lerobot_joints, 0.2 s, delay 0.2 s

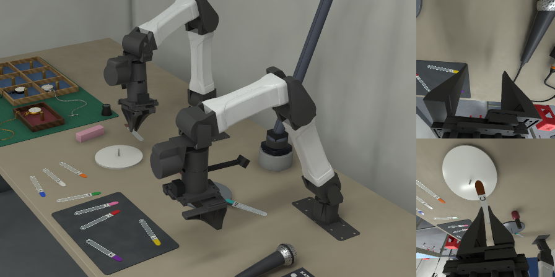R joints 17 3 105 65 79 -71, 352 -218 101, 6 21 -97, -100 2 -6, 12. L joints 1 26 76 80 88 -3, 399 293 109, -2 -3 -100, 7 100 -4, 75. Camera 1101 1416 980, -47 -76 -45, -86 51 2
{"right_j1.pos": 17.4, "right_j2.pos": 3.2, "right_j3.pos": 104.8, "right_j4.pos": 64.7, "right_j5.pos": 79.4, "right_j6.pos": -70.8, "right_grip.pos": 16, "left_j1.pos": 0.7, "left_j2.pos": 25.8, "left_j3.pos": 75.7, "left_j4.pos": 79.5, "left_j5.pos": 88.0, "left_j6.pos": -3.3, "left_grip.pos": 100}

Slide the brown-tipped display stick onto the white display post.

{"right_j1.pos": 3.6, "right_j2.pos": 8.2, "right_j3.pos": 107.2, "right_j4.pos": 59.4, "right_j5.pos": 78.1, "right_j6.pos": -78.5, "right_grip.pos": 2, "left_j1.pos": 0.7, "left_j2.pos": 25.8, "left_j3.pos": 75.7, "left_j4.pos": 79.5, "left_j5.pos": 88.0, "left_j6.pos": -3.3, "left_grip.pos": 100}
